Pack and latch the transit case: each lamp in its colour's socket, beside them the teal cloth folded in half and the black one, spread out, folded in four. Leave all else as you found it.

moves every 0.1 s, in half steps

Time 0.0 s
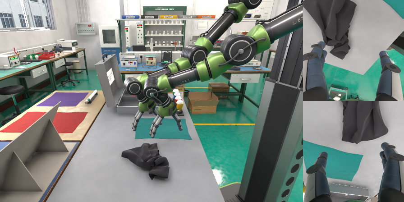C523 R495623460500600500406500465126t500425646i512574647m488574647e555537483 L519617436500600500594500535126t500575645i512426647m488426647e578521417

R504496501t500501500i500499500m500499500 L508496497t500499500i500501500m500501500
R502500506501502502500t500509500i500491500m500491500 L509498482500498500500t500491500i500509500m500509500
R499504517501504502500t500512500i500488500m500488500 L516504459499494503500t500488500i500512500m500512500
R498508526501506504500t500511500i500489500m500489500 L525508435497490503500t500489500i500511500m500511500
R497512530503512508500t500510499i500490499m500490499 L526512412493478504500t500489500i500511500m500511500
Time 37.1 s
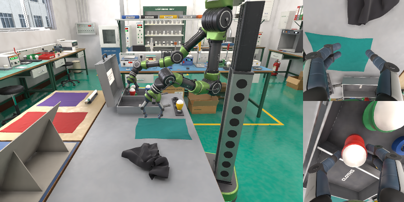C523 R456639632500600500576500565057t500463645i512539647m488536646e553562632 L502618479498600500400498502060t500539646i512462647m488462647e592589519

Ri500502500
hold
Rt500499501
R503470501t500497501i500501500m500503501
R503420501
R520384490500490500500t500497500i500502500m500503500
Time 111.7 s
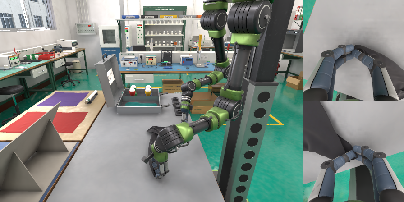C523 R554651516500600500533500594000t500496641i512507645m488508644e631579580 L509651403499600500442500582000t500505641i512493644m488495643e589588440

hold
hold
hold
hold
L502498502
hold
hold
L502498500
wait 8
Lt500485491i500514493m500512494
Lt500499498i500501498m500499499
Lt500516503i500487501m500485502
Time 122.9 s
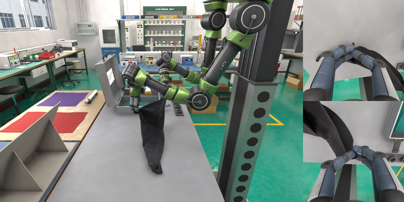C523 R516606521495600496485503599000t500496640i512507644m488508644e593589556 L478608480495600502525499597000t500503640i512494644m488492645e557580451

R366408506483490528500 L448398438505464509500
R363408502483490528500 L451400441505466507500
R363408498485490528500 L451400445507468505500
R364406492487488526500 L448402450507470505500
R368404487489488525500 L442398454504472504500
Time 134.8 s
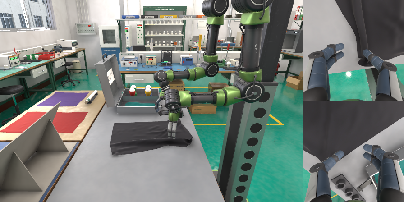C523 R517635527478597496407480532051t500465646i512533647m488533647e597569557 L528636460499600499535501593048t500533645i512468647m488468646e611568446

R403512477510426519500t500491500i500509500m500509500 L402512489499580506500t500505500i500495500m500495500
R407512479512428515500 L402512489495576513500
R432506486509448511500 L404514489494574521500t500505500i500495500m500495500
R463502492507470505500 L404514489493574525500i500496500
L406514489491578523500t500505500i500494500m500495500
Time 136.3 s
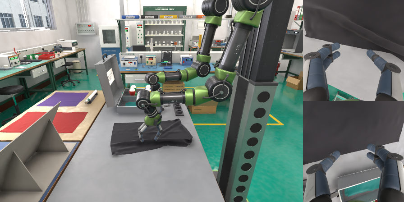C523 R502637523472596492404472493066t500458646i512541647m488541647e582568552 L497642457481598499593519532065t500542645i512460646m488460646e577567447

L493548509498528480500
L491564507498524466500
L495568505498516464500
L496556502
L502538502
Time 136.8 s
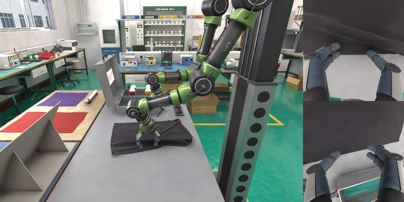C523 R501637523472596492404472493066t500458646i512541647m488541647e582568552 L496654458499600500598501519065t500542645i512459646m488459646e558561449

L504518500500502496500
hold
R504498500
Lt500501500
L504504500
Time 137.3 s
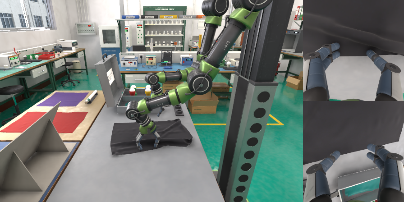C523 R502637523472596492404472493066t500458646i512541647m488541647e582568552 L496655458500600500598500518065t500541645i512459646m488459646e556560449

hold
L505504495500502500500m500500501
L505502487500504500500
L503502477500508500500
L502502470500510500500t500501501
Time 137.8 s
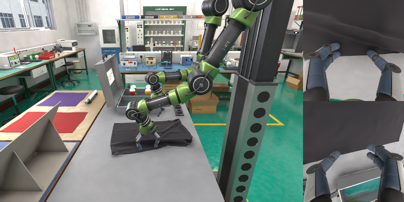C523 R502637523472596492404472493066t500458646i512541647m488541647e582568552 L496655456499600500599501515066t500542645i512459646m488460647e556560449

L502502464500512498500m500499501
L501502460500514498500
L501504460500514498500m500498500
L501504460500514500500m500497500
L502504464498510500500
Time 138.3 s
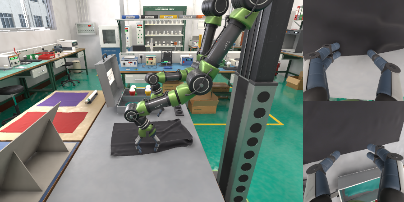C523 R502637523472596492404472493066t500458646i512541647m488541647e582568552 L495655449500600501600500506066t500543646i512459646m488460646e555560447

L500500470498508500500t500499499
L501490478498506502500
L503476488499502506500m500497500
L514458500500496518500
L530446513500492532500m500501500
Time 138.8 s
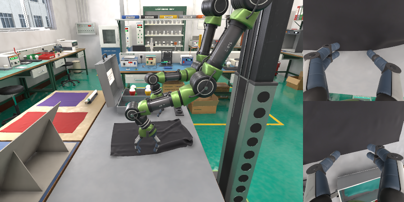C523 R501637523472596492404472493066t500458646i512541647m488541647e582568552 L496651446495600500600505504067t500542645i512459646m488457647e559562446

L543438521501488542500
L564430533503484542500
L586426546506480538500
L580440543507484525500
L554462530
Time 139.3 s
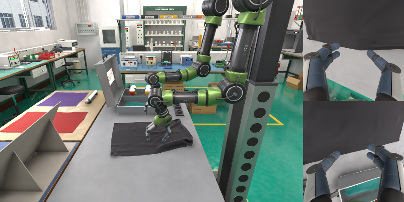C523 R502637523472596492404472493066t500458646i512541647m488541647e582568552 L508638453471596500595529515066t500542645i512459646m488459647e592569446

L524482513
hold
hold
hold
hold
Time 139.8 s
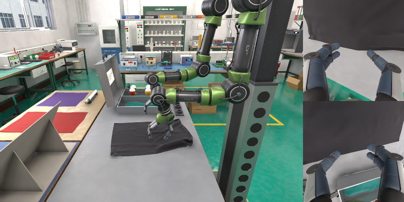C523 R501637523472596492404472493066t500458646i512541647m488541647e582568552 L509637454470595501594530516066t500542645i512459646m488459647e596569446

hold
L504498502
hold
hold
hold
hold
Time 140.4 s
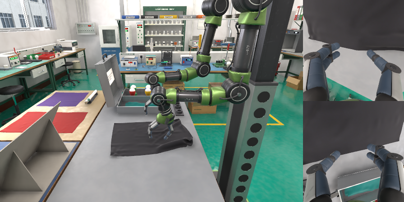C523 R502637523472596492404472493066t500458646i512541647m488541647e582568552 L510637454470595501594530516066t500542645i512459646m488459647e596569446

R496508504500498498500 L500508502500496498500
R489520507502498496500 L498520502499494494500
R481540510506496485500 L494538503501494488500
R481558508509494475500 L492556503500496480500
R482568504512494464500 L492568503499498472500
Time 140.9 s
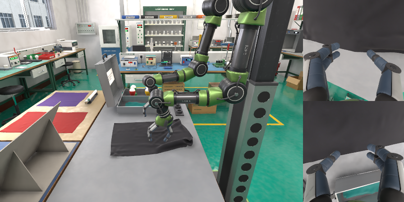C523 R499643525479598494403478491066t500458646i512541647m488541647e575567550 L509642455475597500595525518066t500542645i512459646m488459647e591569446

R490572501511494458500 L494576501500502466500
R496562500510496465500 L496568500500504466500
R502548502 L498552500500504468500
R504528502 L502530500499504476500
R506514501 L504514502
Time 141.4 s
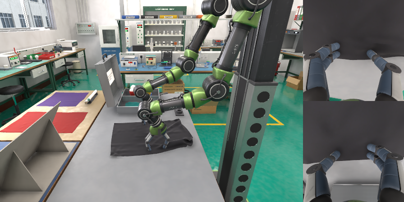C523 R498655525499600500401499488066t500458646i512541647m488541647e555560545 L508655455497600500599503517066t500542645i512459646m488459647e573566447

hold
hold
Rm500499500 Lt500501501
hold
Rt500501500i500499500 Lt500500501m500501500
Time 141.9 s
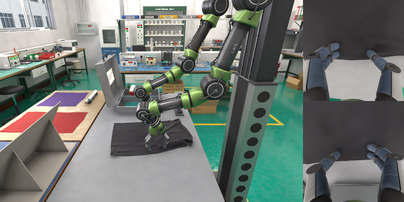C523 R498655525499600500401499487066t500458645i512541647m488542647e555559544 L508655455499600500599501516066t500541645i512458646m488458646e571566447

R504504502t500507500i500495500m500495500 L504504500t500493500i500505500m500506500
Rt500515498i500489499m500489499 Lt500485498i500512499m500512499
R504502500500498500500t500526494i500481497m500480497 L504504500500502500500t500474494i500520497m500520497
R502502500t500532491i500476495m500474495 Lt500468490i500525495m500527495
Rt500524492i500480495m500476495 Lt500476492i500521495m500525495
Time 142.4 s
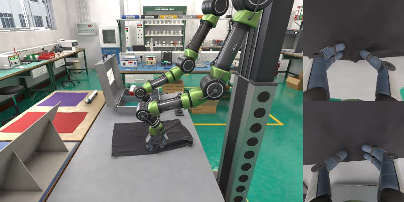C523 R498655525499600500401499487028t500481641i512524644m488528645e555559544 L508655455499600500599501516029t500518641i512475644m488470645e571566447

Rt500512496i500488497m500486497 Lt500488497i500512498m500517497
Rt500496503i500500501m500499501 Lt500504503i500500501m500502501
R504498502500498500500t500484507i500510504m500509504 L502498500500502500500t500516507i500490504m500491504
Rt500479508i500515505m500514505 Lt500522508i500485505m500486505
Rt500486505i500510503m500509503 Lt500515505i500490503m500490503
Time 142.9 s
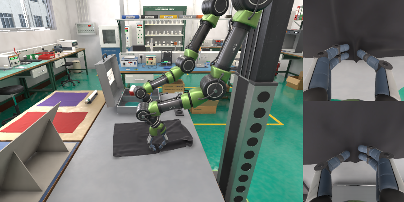C523 R499655525499600500401499486024t500479643i512521645m488521645e555559544 L509655455500600500599500515022t500520643i512480644m488481644e571566447

Rm500507502 Li500492503m500490503
R500502500t500499501i500501501m500501501 L500502500t500501500i500498501m500498501
Rt500504500i500496500m500497500 L500502500500502500500t500496500i500502501m500502501
R502502500500498500500t500511497i500490498m500491498 Lt500490498i500506499m500507499
Rt500521492i500483495m500484495 Lt500482494i500513497m500513497
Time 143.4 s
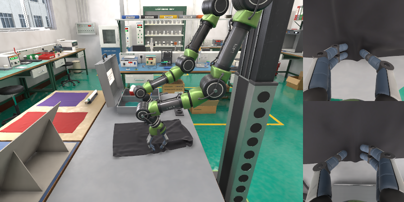C523 R498655525500600500401500486028t500477645i512523646m488522646e555559544 L508655455500600500599500514026t500522644i512479646m488479646e571566448

R502502500t500527488i500479493m500479493 Lt500476489i500519493m500519493
Rt500519491i500483494m500483494 Lt500482492i500517494m500517494
Rt500507498i500492498m500491498 Lt500490497i500510497m500511497
Rt500498504i500499501m500498501 Lt500497501i500505500m500505500
R502500502500498500500t500500503i500498501m500497501 L502498500500502500500t500496500m500506499
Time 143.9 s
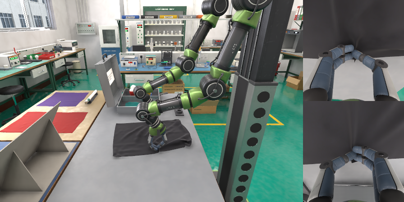C523 R498655525499600500401500485000t500498637i512507642m488506642e555559544 L509655455500600500599500514000t500504639i512492642m488492643e571566448

Li500506499
Rt500506498i500492498m500492498 Lt500491496i500510496m500510496
Rt500513493i500486494m500486494 Lt500486493i500514494m500514494
Rt500514493 L502500502t500485492m500515493
R502502502500498500500i500487494m500486493 L502500502500502502500t500485492i500514493
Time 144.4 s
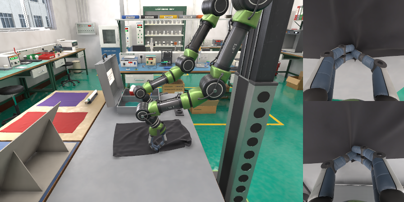C523 R498655525500600500401500484000t500499639i512504643m488505643e555559544 L509655455500600500599500513000t500504639i512494643m488494643e571566448

Ri500487494 Lt500485492i500514493m500515493
Rt500513493m500485493
Li500515493
Rt500514493i500487494
Rt500514492i500486493
Rm500484492 Lt500484492
Rt500514492
Lt500484491m500516492
R504500502t500509495i500491496m500490495 Li500516492
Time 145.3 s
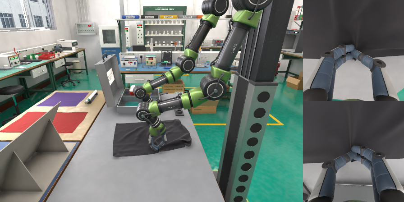C523 R498655525500600500401500483000t500499639i512504643m488505644e554559544 L509655455499600500599501512000t500503640i512494644m488494644e571566448

R504496502t500491502i500507501m500506500
R504490502t500475506i500520503m500519503
R502486502t500471506i500520503m500524503
R502484502t500475504i500521502m500521502
R502484502t500488501m500512501
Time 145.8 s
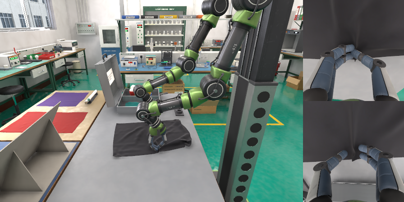C523 R498653525500600500401500483034t500473645i512523646m488525647e556560544 L509655455499600500599501512000t500503640i512494644m488494644e571566448

R502486500m500505500
hold
R502496500
hold
hold
R493506495498504500500
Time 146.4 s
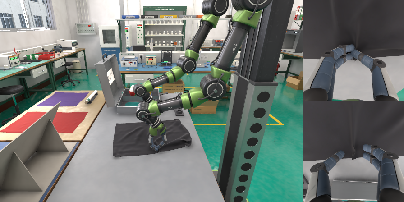C523 R498652525500600500401500483044t500469645i512530646m488530647e557560545 L509655455499600500599501512000t500503640i512494644m488494644e571566448

R489512489498508500500
R489510489500508500500
R495506493500506500500
R500510496
R502514500
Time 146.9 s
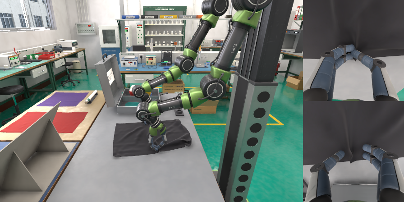C523 R497654523500600500401500487044t500469645i512530646m488530647e553558543 L509655455499600500599501512000t500503640i512494644m488494644e571566448

R502514500
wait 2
Ri500500501
hold
Rm500501501
R504504502t500504500i500498500m500498500
Rt500512497i500491498m500492498
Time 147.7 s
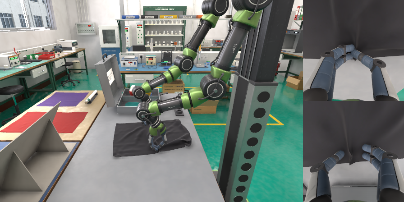C523 R496655523499600500401499487044t500469645i512529646m488529646e552558543 L509655455499600500599501512000t500503640i512494644m488494644e571566448

Rt500522493i500484496m500484496
R504502502500498500500t500529488i500477493m500477493
Rt500523491i500479494m500479494
R502498502500498500500t500513496m500486497
Rt500504501i500492499m500493500
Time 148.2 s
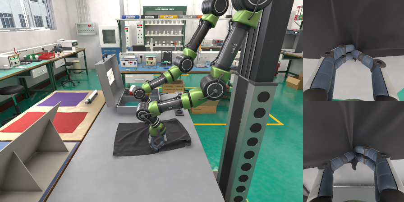C523 R497655523499600500401499487000t500495637i512510642m488510642e552558543 L509655455499600500599501512000t500503640i512494644m488494644e571566448

Rt500500503i500496501m500496501
Rt500501502i500495500
R502498500500498500500t500500502i500497500m500497500
Rt500503500i500495499m500495499
Rt500502500i500496499m500496499
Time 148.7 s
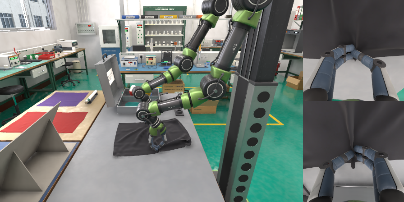C523 R496655523500600500401500486000t500493641i512509644m488509644e552558543 L509655455499600500599501512000t500503640i512494644m488494644e571566448

Rt500510496i500490496m500490496
Rt500517490i500483492m500484492
Rt500518490m500483492
R502500502500498500500i500483492
Rm500483492
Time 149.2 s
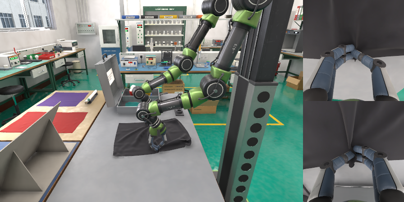C523 R496655523500600500401500485000t500495640i512508644m488509644e552558543 L509655455499600500599501512000t500503640i512494644m488494644e571566448

hold
hold
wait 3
R502476502497500512500 L502474500500496516500
R504450502495500523500 L504450500502492532500
R508424503490500535500 L508424499501490544500
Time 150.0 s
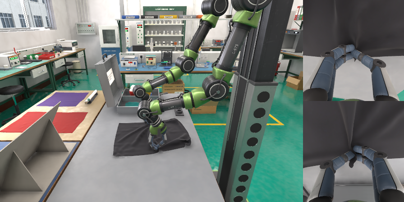C523 R496653523495600499401495485000t500495640i512508644m488508644e557561544 L508653455493600500599507514000t500503640i512494644m488494644e577567447

R510404503487500544500 L512406501501488544500
R515396504488498548500 L514394500503486542500
R517390508487498546500 L516390502504484538500t500484490
R527390511489498544500i500483492 L527390505506484536500
R544388517489496542500 L550388512510482531500
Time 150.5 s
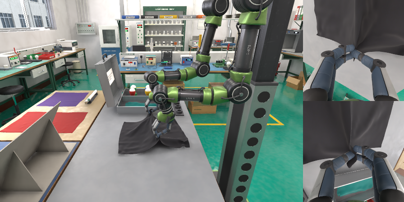C523 R498633524466593490408465486000t500495640i512508644m488508644e583568552 L510633455465594500591534523000t500503640i512494644m488494644e600569446

R565388523490494537500 L579388521513480525500
R588392530492492533500t500517491m500483492 L608392531516478516500
R603398536495492529500 L627400537519478510500
R613406539497492525500 L638406542521478504500
R613408539500490520500 L640408542522480497500
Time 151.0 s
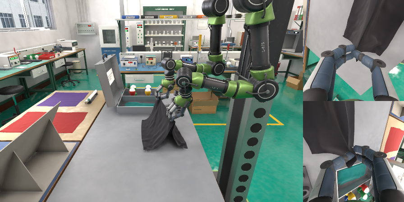C523 R514612530446583484419444484000t500495641i512508644m488508645e611568561 L530611461454589504582541540000t500503640i512494644m488494644e626564443

R613410537500490516500 L638410542523482491500
R592424529501490512500t500517490 L617424535521484489500
R542458513503492508500 L563458519513488492500
R485496496 L500496500504494498500
R437530481504498500500 L444530484496498502500
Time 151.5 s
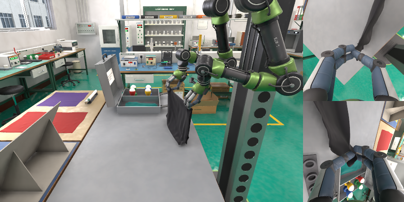C523 R529599534441578481425438478000t500495641i512508644m488508645e628563567 L549599467457590509579532552000t500503640i512494644m488495644e642557438

R408550475504498496500 L413550476490502503500
R396562470503500492500 L398564470486504504500
R392570469505500487500 L394572468486508502500
R393578466506500483500 L395580466486508498500
R393582466508500479500 L395584466487510493500
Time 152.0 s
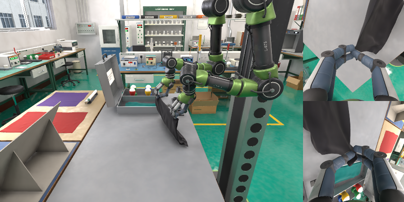C523 R509612529446582483421443476000t500495641i512508644m488508645e607569560 L530612461456590504580537547000t500503640i512494644m488495644e626565443

R395586466507500475500 L398588468487508489500
R398586468509500471500 L399588468488510487500
R400588470510500467500 L402588469490508483500
R410580472512498464500 L412580472492508481500
R431562478512498464500 L431564480494506483500
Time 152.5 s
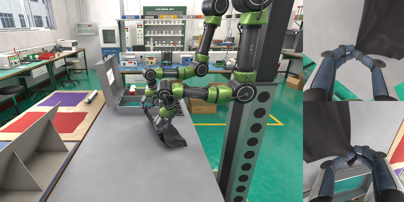C523 R488630522464593489411462473000t500495641i512508644m488508645e575567550 L510630455465594499586532539000t500503640i512494644m488495644e600569446

R452544484512500464500 L452546486496506486500
R466530488510500467500 L466532488497504488500
R471526489510500467500 L473528491499504490500
R469526490510500467500 L471526491499504490500
R465532490 L465534490498504486500
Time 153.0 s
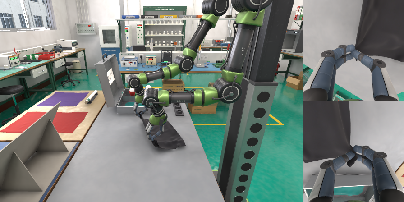C523 R480638519487599496405487471000t500495641i512508645m488508644e549556541 L501638452474597499590525536000t500503640i512494644m488495644e586569446

R454542487498500502500 L450546484499506476500
R452554486491500525500 L439556481500508468500i500516492
R452556486487500540500 L439554481502508464500
R456550487487500542500 L448546486502508466500m500516492
R471534491492500531500 L467530490501504476500
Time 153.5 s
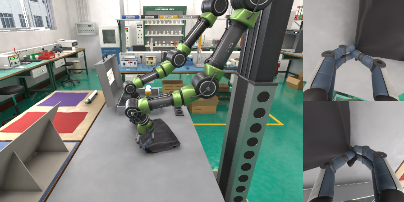C523 R470648516476597492408474472000t500495640i512508645m488508644e540550539 L490649448494600500595506531000t500503640i512494644m488495644e558561445

Lt500484491
R496504498497500508500
hold
hold
hold
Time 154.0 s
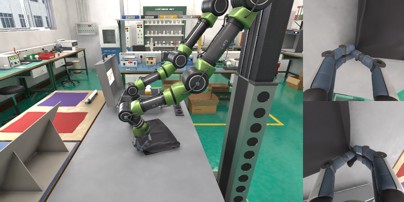C523 R467651515468594490410466472000t500495640i512508645m488508644e542551539 L488651448500600500595500531000t500503640i512494644m488495644e550557445

hold
hold
R504498502 L500498502
hold
hold
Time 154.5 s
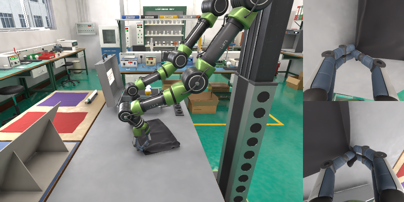C523 R467651515468594490410466472000t500495640i512508645m488508644e542551539 L488651448500600500595500531000t500503640i512494644m488495644e549557445

hold
hold
hold
R486498498497500508500 L485496496
R471498491496500517500 L469496490
R456496487493500525500 L454494485499500506500
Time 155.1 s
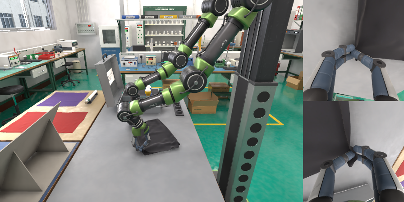C523 R466651515465593489411463473000t500495640i512508645m488508644e542551539 L486651447500600500595500531000t500503640i512494644m488494644e546555444

R452496486491500529500 L450496484497500510500
R450496486490500531500 L450496484498500516500
R454496487490500531500 L454496483498500518500
R469496492493500523500 L468494488498500514500
Lt500483490
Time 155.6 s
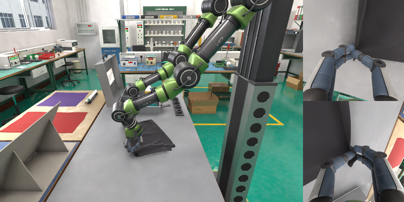C523 R455651512448584483420445476000t500495640i512508645m488508645e543551540 L476651444491600499595509531000t500503640i512494644m488495644e540551443

R496498498 L496496498
L500498502500500502500
hold
L502498502
hold
Rt500514493i500485493m500486493 Lt500486492i500513493m500514493
Rt500502499i500496498m500497498 Lt500499499i500502498m500502498
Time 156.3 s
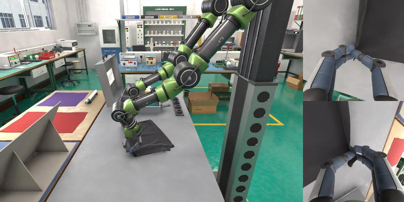C523 R454651511446582483421443476000t500495640i512508645m488508645e543551540 L475650444489599499595511531000t500503640i512494644m488494644e540551443

Rt500487504i500509501m500509501 Lt500515504i500489501m500489502
Rt500482505i500514502m500514502 Lt500520505i500484502m500484503
Rt500480505i500516502m500516502 Lt500522505i500483502m500483502
Rt500489502i500509501m500509501 Lt500511503i500490502m500490502
Rt500497501 Lt500504501i500496501
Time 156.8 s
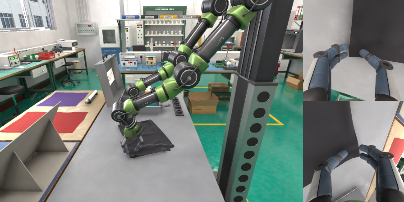C523 R454651511446582483421443476030t500476646i512523646m488522646e543551540 L475651444489599499595511531030t500524646i512477647m488477647e540551443

Lt500499500m500499500
R504480502t500492500i500509500m500509500 L502480504500500502500t500508500i500492500m500492500
R508448499t500488499i500512500m500512500 L503448506499498506500t500509500i500491500m500491500
R512418499 L503418510499498510500
R528406495502500496500t500497500i500503500m500503500 L504406516499490510500t500502500i500497500m500497500
R569416484506502481500t500495500i500505500m500505500 L499418526503470506500t500503500i500496500m500496500
